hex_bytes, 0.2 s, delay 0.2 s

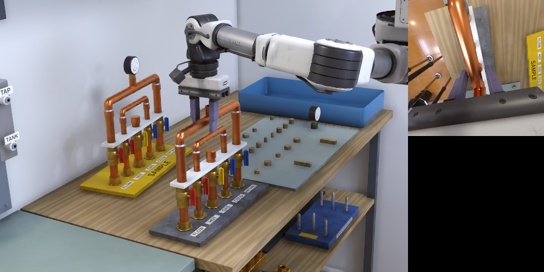R -18 523 1499, -2 100 -4, -86 0 51, 35. Base. Camera 756, -1 34 94, 100 4 0

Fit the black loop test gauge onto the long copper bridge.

8027FC7257FF80080EAE0800800800
